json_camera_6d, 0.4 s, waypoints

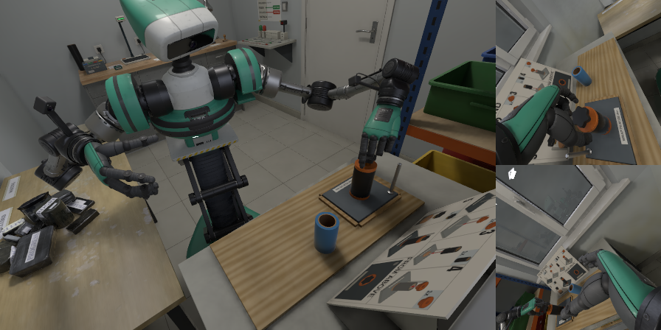R -193 -12 470, 98 -13 16, 20 75 -63, 96, tips 15 -12 123, 21 106 124, 4 106 125, -13 107 122, -28 104 102. L 332 -27 657, 12 79 61, 58 -55 60, 46, tips 15 -6 125, 15 -90 126, 6 -43 74, -10 -40 66, -21 -39 60. Camera 591, -13 -79 -60
{"right": {"position": [-0.193, -0.012, 0.470], "rotation": [0.037, -0.647, -0.761, 0.200, 0.751, -0.629], "gripper": 0.096, "thumb": [0.015, -0.012, 0.123], "index": [0.021, 0.106, 0.124], "middle": [0.004, 0.106, 0.125], "ring": [-0.013, 0.107, 0.122], "little": [-0.028, 0.104, 0.102]}, "left": {"position": [0.332, -0.027, 0.657], "rotation": [-0.803, -0.285, 0.523, 0.584, -0.549, 0.598], "gripper": 0.046, "thumb": [0.015, -0.006, 0.125], "index": [0.015, -0.090, 0.126], "middle": [0.006, -0.043, 0.074], "ring": [-0.010, -0.040, 0.066], "little": [-0.021, -0.039, 0.060]}}

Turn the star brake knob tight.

{"right": {"position": [-0.194, -0.013, 0.471], "rotation": [0.036, -0.648, -0.761, 0.200, 0.750, -0.630], "gripper": 0.096, "thumb": [0.015, -0.012, 0.123], "index": [0.021, 0.106, 0.124], "middle": [0.004, 0.106, 0.125], "ring": [-0.013, 0.107, 0.122], "little": [-0.028, 0.104, 0.102]}, "left": {"position": [0.330, -0.028, 0.658], "rotation": [-0.802, -0.284, 0.526, 0.585, -0.547, 0.598], "gripper": 0.045, "thumb": [0.015, -0.005, 0.125], "index": [0.015, -0.088, 0.126], "middle": [0.006, -0.044, 0.074], "ring": [-0.010, -0.040, 0.065], "little": [-0.021, -0.039, 0.060]}}
